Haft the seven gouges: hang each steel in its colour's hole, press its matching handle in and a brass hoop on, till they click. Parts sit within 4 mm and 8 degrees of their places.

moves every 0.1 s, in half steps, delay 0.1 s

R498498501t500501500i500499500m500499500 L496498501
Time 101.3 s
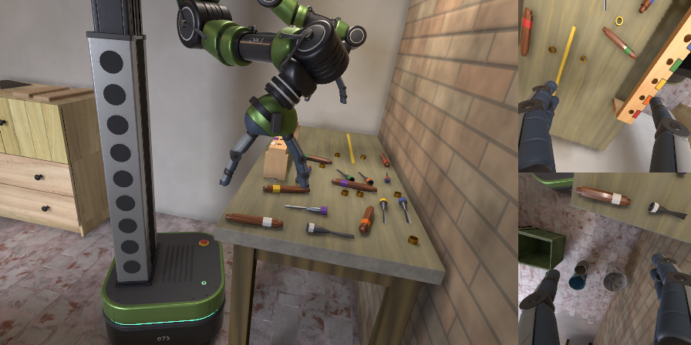C523 R505558382500600500599500516126t500425646i512574647m488574647e465494449 L567547557500600500401500484126t500575645i512426647m488426647e504460570

R502502508t500509500i500491500m500491500
R511510513t500512500i500488500m500488500
R522520524500492500500t500511500i500489500m500489500
R531530532499482498500t500510499i500490499m500490499
R534532535497468499500t500511500i500489500m500489500
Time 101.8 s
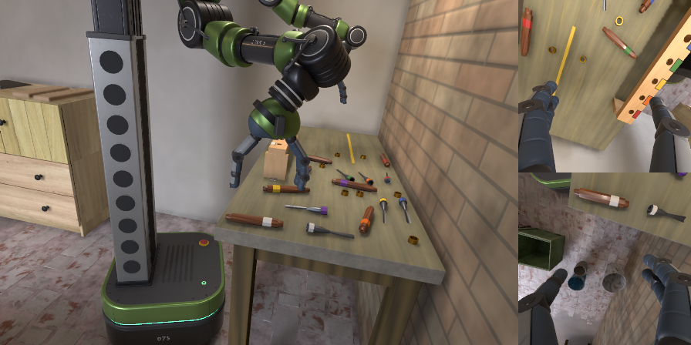C523 R508560384500600500598500518106t500438646i512561647m488561647e466494450 L567547557500600500401500484126t500575645i512426647m488426647e505459570

R532530534497460497500t500511500i500489500m500489500
R529526531497454497500t500512500i500488500m500488500
R526526529497452497500t500511500i500489500m500489500
R526524528497450499500t500511500i500489500m500489500
R525524526497450499500t500511500i500488500m500488500 L494496502
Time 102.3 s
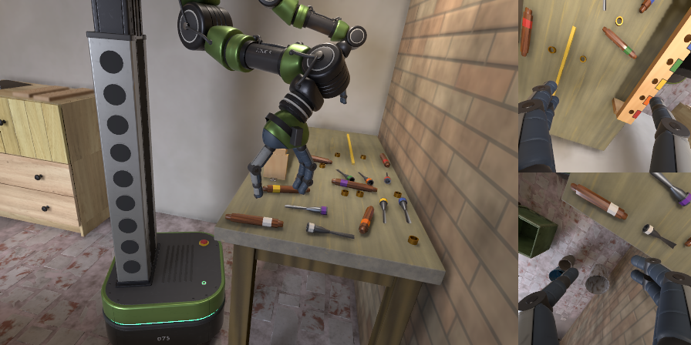C523 R514566390501600499591499541075t500453646i512545647m488545647e465495454 L567547557500600500401500484126t500575645i512426647m488426647e505459570

R525524526497452499500t500512500i500488500m500488500
R525524526497452497500t500512500i500488500m500488500
R525524526497452497500t500504499i500497499m500497499
R523524526497450497500t500515496i500488497m500488497
R523524526497450497500t500503499i500498499m500498499
